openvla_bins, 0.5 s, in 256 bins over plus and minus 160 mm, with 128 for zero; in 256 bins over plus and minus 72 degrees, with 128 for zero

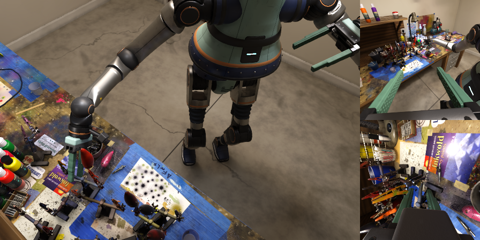R -340 181 776, -18 96 20, 29 -14 95, 30. L 347 -176 653, -90 42 14, -30 -81 50, 80. Camera 842, 5 -56 -82

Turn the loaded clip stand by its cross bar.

125 137 131 128 128 128 97 128 128 128 128 128 128 255
